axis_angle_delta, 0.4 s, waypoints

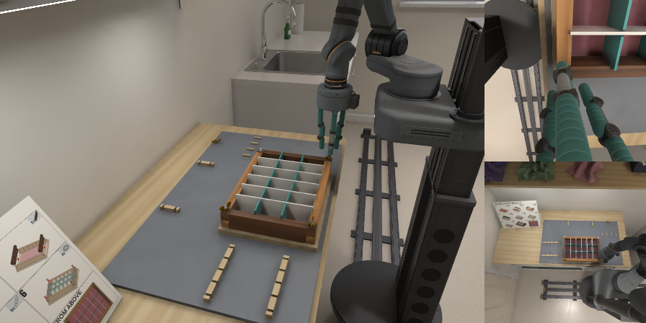R 277 89 125, -1 0 -100, 73 69 0, 37. Base. Camera 205 1134 671, 29 -81 -50, -95 -31 -3

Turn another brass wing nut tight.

position: -0.2 0.0 -0.3; rotation: 0.00 -0.01 1.00 23.8; gripper: 3.7
base: 0.0 0.0 0.0
